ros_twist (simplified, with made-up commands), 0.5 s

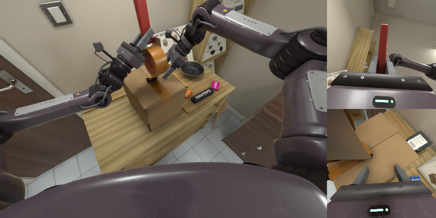R 601 -59 1064, 0 60 -80, 100 1 0, 75. L 554 3 1261, 50 -70 51, -86 -49 16, 22. Base. Head -6 56. Camera 124 -7 1424, 55 -6 -83, -10 -99 0

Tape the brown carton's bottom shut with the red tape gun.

right_twist: {linear: {x: 0.000, y: 0.000, z: 0.000}, angular: {x: 0.00, y: 0.00, z: 0.00}}
right_gripper: {position: 0.075}
left_twist: {linear: {x: 0.131, y: 0.075, z: -0.009}, angular: {x: -0.18, y: 0.31, z: -0.01}}
left_gripper: {position: 0.000}
cmd_vel: {linear: {x: 0.000, y: 0.000}, angular: {z: 0.000}}
head: {pan: 0.00, tilt: 0.00}
